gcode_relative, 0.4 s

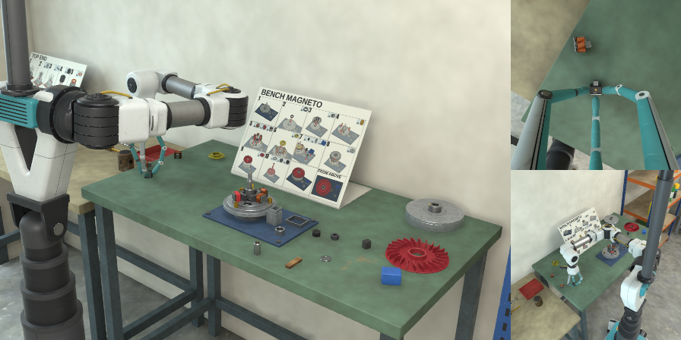R 463 38 25, 0 0 -100, -2 -100 0, 22, tips 0 -22 200, 18 11 200, -8 5 200. Base. Camera -921 -1222 791, 79 49 -38, 53 -85 1

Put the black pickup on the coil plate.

G91 G1 X0.0 Y0.0 Z0.0 A0.0 B0.0 C0.0 S2.0
M100 (thumb) 0.0 4.6 -1.8
M100 (index) -6.8 -3.7 -2.5
M100 (middle) 6.2 -3.6 -3.0
